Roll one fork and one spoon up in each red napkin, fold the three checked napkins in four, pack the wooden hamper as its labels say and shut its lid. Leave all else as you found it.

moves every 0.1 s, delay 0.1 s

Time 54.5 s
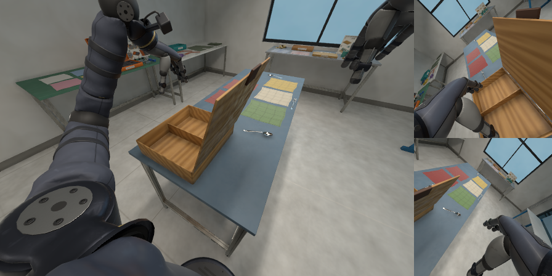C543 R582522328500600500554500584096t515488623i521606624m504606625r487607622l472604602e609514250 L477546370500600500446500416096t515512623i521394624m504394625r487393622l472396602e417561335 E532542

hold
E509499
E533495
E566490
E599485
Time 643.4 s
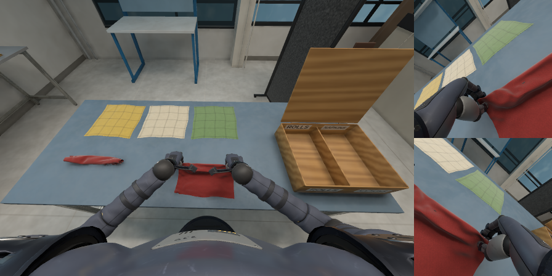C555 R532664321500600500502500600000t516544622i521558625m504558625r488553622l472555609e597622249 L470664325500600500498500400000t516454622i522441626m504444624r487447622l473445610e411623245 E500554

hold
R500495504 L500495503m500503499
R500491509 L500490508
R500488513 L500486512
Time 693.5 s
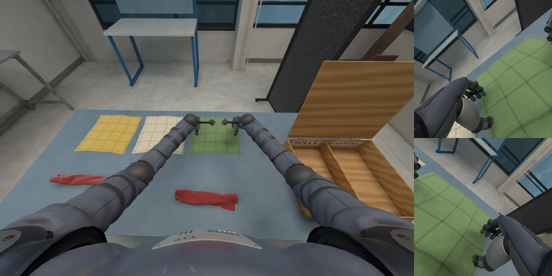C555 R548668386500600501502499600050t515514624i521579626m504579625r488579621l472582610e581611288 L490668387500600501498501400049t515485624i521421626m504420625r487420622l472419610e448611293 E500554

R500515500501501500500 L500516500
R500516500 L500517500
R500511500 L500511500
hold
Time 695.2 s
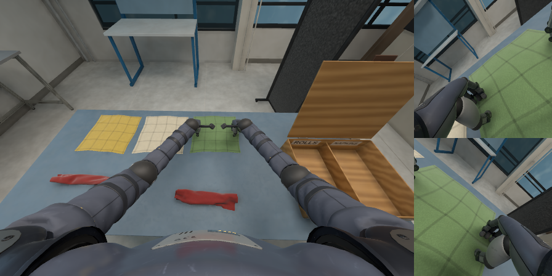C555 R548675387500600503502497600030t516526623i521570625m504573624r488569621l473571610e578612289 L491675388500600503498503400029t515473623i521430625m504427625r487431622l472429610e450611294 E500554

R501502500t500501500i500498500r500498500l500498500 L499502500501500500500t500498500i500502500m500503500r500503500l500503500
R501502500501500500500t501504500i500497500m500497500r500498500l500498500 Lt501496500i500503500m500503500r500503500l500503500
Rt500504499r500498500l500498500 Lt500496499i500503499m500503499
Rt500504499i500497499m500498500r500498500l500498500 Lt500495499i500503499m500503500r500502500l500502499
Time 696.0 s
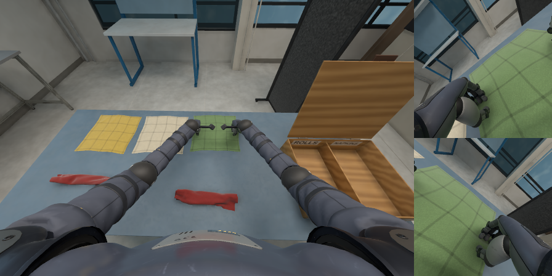C555 R548675387500600504502496600016t516534622i521564624m504566624r488563621l472565610e579612287 L490675388500600504498504400013t516464622i521438624m504435624r487438622l473436609e450612293 E500554

Rt500502500i500498500r500499500l500499500
Rm500499500 Lt500498500i500502500m500502500r500502500l500502500
Rt500502500m500498500r500499500l500498500 Lt500498500
Ri500499500r500499500 Lt500498500i500502500m500502500r500502500l500502500
Ri500498500r500498500 Lt500497500i500502500m500502500r500502500l500502500
Rt500501500m500499500l500499500 Li500503500
Rt500502500m500499500l500499500 Lm500502500r500502500l500502500
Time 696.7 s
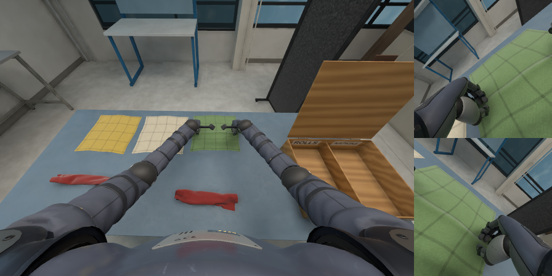C555 R548675387500600504502496600011t516537622i521561624m504564624r488561621l472563610e579612287 L490675388500600504498504400006t516460622i521441624m504438625r487441622l472439609e450612293 E500554

Ri500499500m500498500r500499500l500498500 Lt500497499i500503499m500502500r500502500l500502500
Ri500499500r500499500 Lm500503500r500502500l500502500
Rt500501500i500498500r500498500 Lr500502500
Rt500501500m500499500l500499500 Li500501500
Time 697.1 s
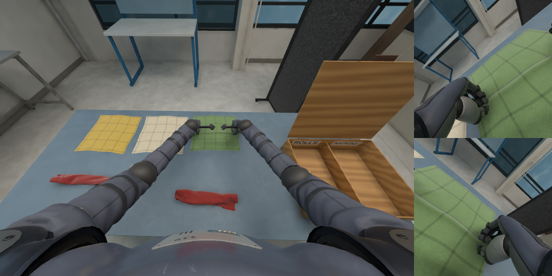C555 R548675387500600504502496600008t516538622i521560624m504562624r488560621l472561610e579612287 L490675388500600504498504400001t516458622i521444624m505440624r487444622l472442609e450612293 E500554

Rm500499500 Li500501500
Rt500502500i500499500m500498500r500499500l500499500 Lt500498500l500501500
R500497500t500503500i500498500l500499500 L500497500t500497500i500502500m500501500
R500492499m500498500r500499500l500499500 L500492499t500497499r500501500
R500487499t500503499i500497499m500498500r500498500l500498500 L500487499t500497499i500503500m500502500l501501500
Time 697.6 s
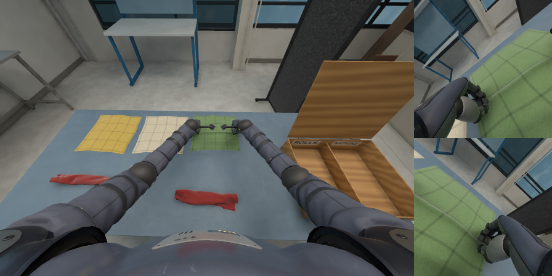C555 R548675387500600504502496600003t516540622i521557624m504560624r488558621l472560610e579612287 L490675387500600504498504400000t516457622i521445624m505442625r488445622l472443609e450612293 E500554

R500484498t500503499m500498500r500497500l500498500 L500483498t500497499i500503499r500502500l501502500
R500482497 L501482496t500497499
R500482495i500498500m500499500l501499500e511498498 L501483495t499503503i500502501m499503501r500505500l500504500
R500485495 L500485495m499503501r500502500l500502500
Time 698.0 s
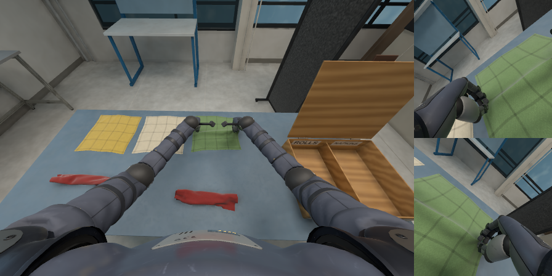C555 R548667386500600505502495600000t516542622i521556624m504558624r488555621l472557610e581612286 L491667386500600504498504400000t515456622i521445624m504444625r487447622l473445609e447613292 E500554

R500487495m500499500l500499500 L499487495t500501502i500503501m500504501
R500491496t500503499i500497499 L500492496t500498499i500502499m500501499
Rm500499500r500499500l500499500 Lt501492497i499505498m500503498
Lt501488496i499507497m500503498
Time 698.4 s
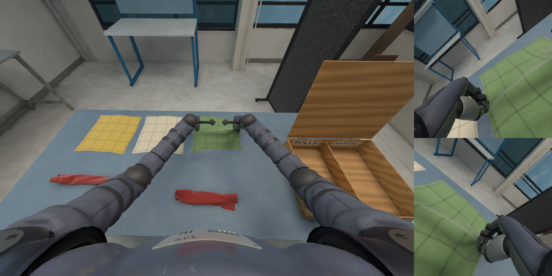C555 R548662384500600505502495600000t516542622i521556624m504558624r488554621l472556610e585612285 L490663384500600504498504400000t515458624i521447626m504447625r487449622l473447609e445614290 E500554

Rt500504499 Lm500503499
hold
Rm500499499 L500499500
Ri499496499m500498499l500499500
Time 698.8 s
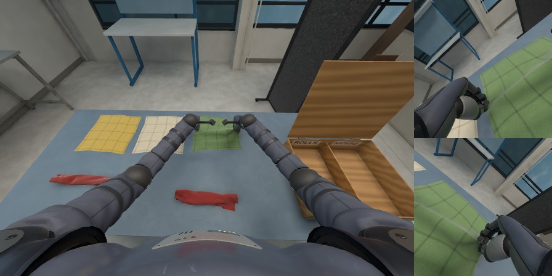C555 R548663384500600504502496600000t516542622i521556624m504557625r488554621l472556610e585612285 L490663384500600504498504400000t514456624i521447625m504449624r487449622l473447609e445613290 E500554

L501501502t502492497i500506498m501501500r500499500l500499500
L502504507t501500499i500500499m500496500r500495500l499495501
Rt500504499r500499500 L504506512499500500500t501507500i500496499m500494500r500493500l499493500
L504508514t500519501i500487500m500486501r500483500l500488500
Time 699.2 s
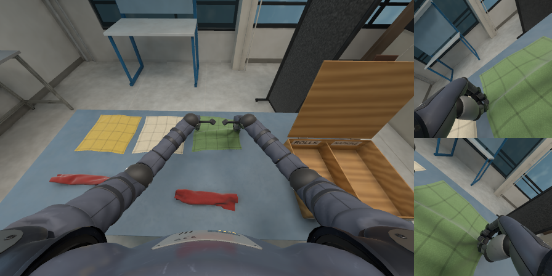C555 R548662384500600504502496600000t516542622i520556625m504557624r488554621l472555610e585612285 L491664386500600504498504400000t515457623i521446625m504447624r487446622l472444609e446613291 E500554

L504511513499500500500t500510501i500494500m500494501r500494500l501494500
L503513510498500500500t500512500i500489500m500490500r500490500l501490500
Rt500505499 L502513507t500515500i500485500m500485500r500489500l499484500e509489510
L501514503t500517500i500483500m500484500r500489500l499483500e503491508
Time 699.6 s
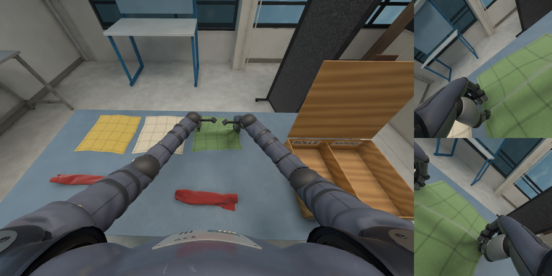C555 R548663384500600504502496600000t516542622i520556625m504557624r488553621l472555610e585612285 L493669391500600501498501400023t515472624i521434625m504434625r487433622l473432609e452608296 E500554

Rm500498500l500499500 L500514500500500500500m500489500r500489500l500489500e501493506
Rt500505498i500494498r500499500 L500513500m500495500e502495504
Rm500497499 L500510500e502497503
R500500500l500499500
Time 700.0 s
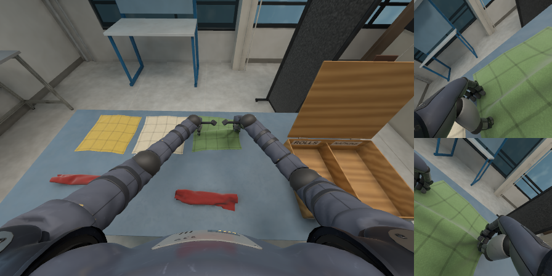C555 R548663384500600504502496600000t516542623i521556625m504557625r488552621l472554610e585612285 L493675392500600501498501400052t515487624i521420625m504420625r487420622l472417609e454604299 E500554

hold
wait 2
Lt501495500i500501500m500501500r500506500l500506500
Lt501490499i500504500m500502500
Lt501484498i499507499m500504499
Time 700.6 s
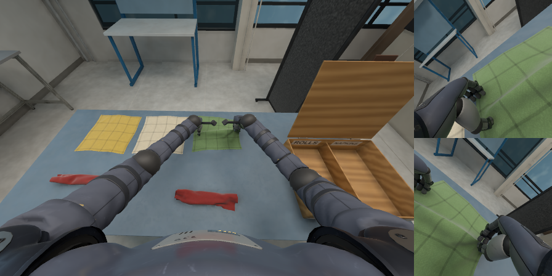C555 R548663384500600504502496600000t516542623i521556625m504556625r488552621l472553610e585612285 L493675392500600501498501400050t515485624i521420625m504420625r487423622l472421610e454604300 E500554

Lt501486498i499507499r500502500l500502500
Lt501490499i500506500m500505500r500503500l500503500
Li500504500r500504500l500504500
Lt500495499i500505500m500505500r500504500l500504500
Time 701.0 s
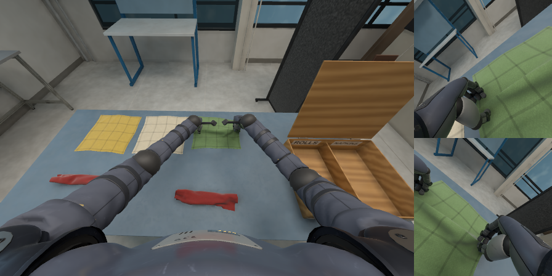C555 R548663384500600504502496600000t516542623i521556625m504556625r488552621l472553610e585612285 L493675392500600501498501400028t516469622i521428625m504425624r487427622l472425609e454604300 E500554

Lt500498500m500504500r500505500l500505500
Lt500496500i500505500m500504500
Lt500496500m500503500r500504500l501504500
Lt500495499i500505500m500504500r500503500
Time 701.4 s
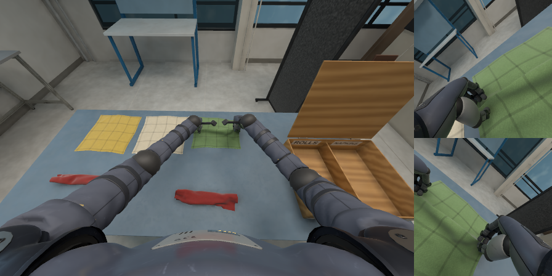C555 R548663384500600504502496600000t516542623i521556625m504556625r488552621l472553610e585612285 L493675392500600501498501400020t516466622i521433624m504430624r487432622l472430609e454604300 E500554

Lt500495499i500505499m500504500r500504500l500504500
Lt500495499m500504500
Lt500496499i500504499m500503500r500503500l500503500
Lt500497499i500503500m500502500r500503500l500503500
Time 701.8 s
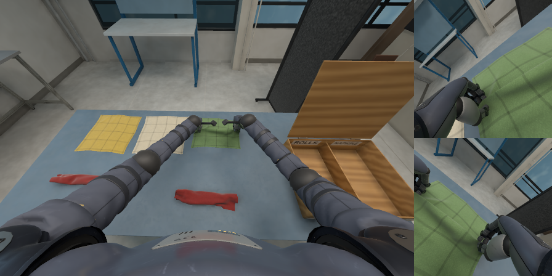C555 R548663384500600504502496600000t516542623i521556625m504556625r488552621l472553610e585612285 L493675392500600501498501400008t516460621i521438624m504435624r487437622l472434610e454604300 E500554

Lt500497499i500503500m500502500
L500501499501500500500r500502500l500502500
Lt500498500i500502500m500502500r500502500l500502500
Lt500498500i500502500
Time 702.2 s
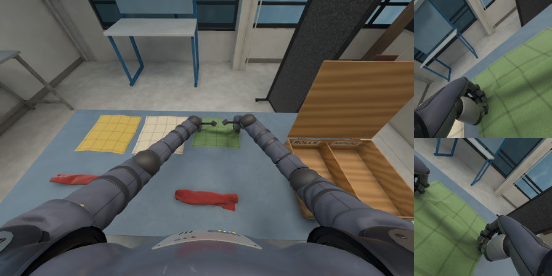C555 R548663384500600504502496600000t516542623i521556625m504556625r488552621l472553610e585612285 L493675392500600502498502400002t516457620i521441624m504438624r487440622l472438610e453605299 E500554

Ll500502500
Lt500497499i500503499m500502500r500502500
Ll500502500
Lm500502500
hold
Lr500501500
Lt500497499i500503499
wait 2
L499500500
L499499500
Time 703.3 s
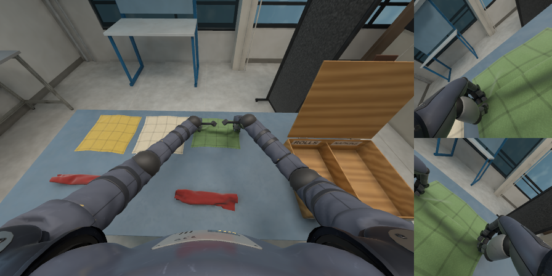C555 R548663384500600504502496600000t516542623i521556625m504556625r488552621l472553610e585612285 L493675392500600502498502400000t516456621i521442624m504441624r487443622l472441609e453605299 E500554

hold
L500499500
hold
L500499500
Lm500501500
hold
Li500504499
Ll501501500
L500499500t500496499
L500494500r500501500
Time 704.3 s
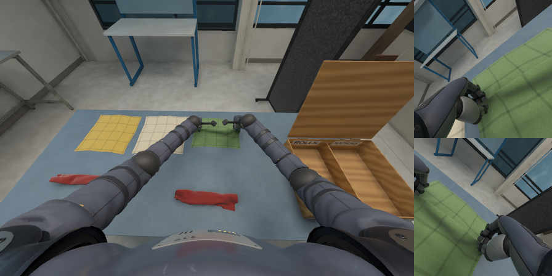C555 R548663384500600504502496600000t516542623i521556625m504556625r488552621l472553610e585612285 L493675392500600502498502400000t516456621i521442624m504442624r487443622l472441610e453605299 E500554

L500488499m500501500
L500485497
L500484495l500501500
L499484492t500496499i500505499
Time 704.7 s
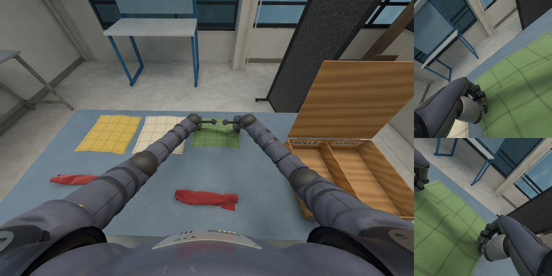C555 R548663384500600504502496600000t516542623i521556625m504556625r488552621l472553610e585612285 L493671391500600502498502400000t516456621i521442624m504442624r487444622l473442609e450606298 E500554

L498484490
L498487488t500495499m500501500r500501500
L497491489m500502499l500501500
L498495493t500494498i499506498r500501500
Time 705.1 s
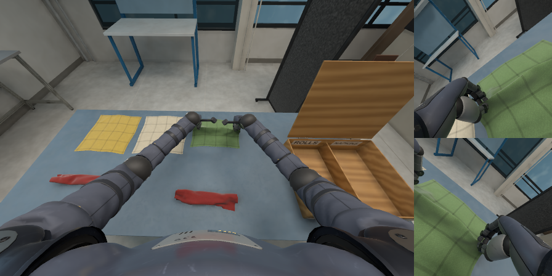C555 R548663384500600504502496600000t516542623i521556625m504556625r488552621l472553610e585612285 L492664388500600502498502400000t516456622i521442625m504442624r487444622l473443609e445609296 E500554

Lr500501500l500501500
Lm500502500
hold
Lt501494498r500501500
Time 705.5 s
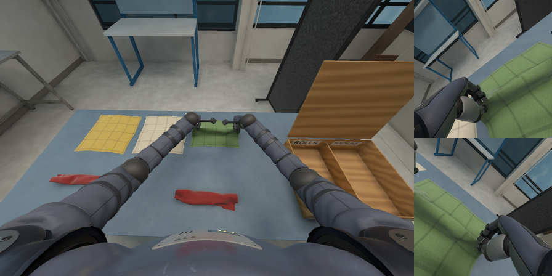C555 R548663384500600504502496600000t516542623i521556625m504556625r488552621l472553610e585612285 L491663385500600502498502400000t516455622i521442625m504443624r487446622l473444609e443610295 E500554

Rt500506498 Li500507498l500501500
R500496499t501508497i500493498m500497499 L500497499
R500492498 L500492498
R500488497 L499488496t501493498r500501500
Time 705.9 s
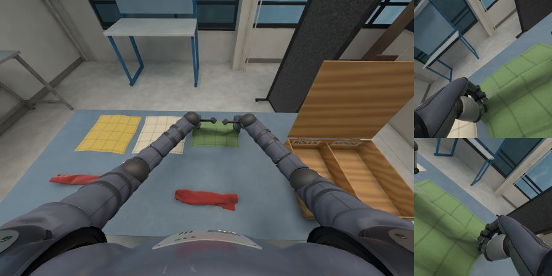C555 R548662384500600504502496600000t516542623i521556625m504556625r488552621l472553610e585612285 L492662385500600502498502400000t516456622i521442625m504444624r488447622l473445609e443609295 E500554

R500485496t500509497m500497499 L499485495i499507498
R500483496 L499483495m500502499
R501482496r500499500 L499482495t500493497i499508497l500501500
R501480495i499492498m500496499 L499481495i500509497r500501500
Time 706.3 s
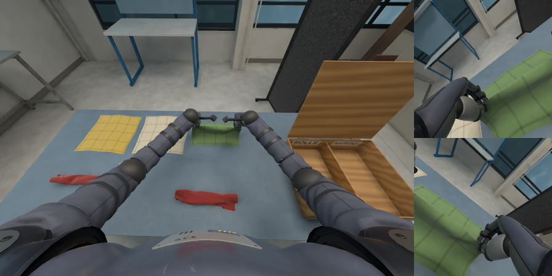C555 R548655382500600504502496600000t516542623i521556625m504556625r488552621l472553610e587611285 L491655383500600502498502400000t516455622i521442625m504445624r488447622l473445609e441610294 E500554

R500479495i499492497l500499500 L499480494
R500479495t500510496 L499479494
R500479494r500499500 L500479494
R500480494i500492497 L500480495501500500500
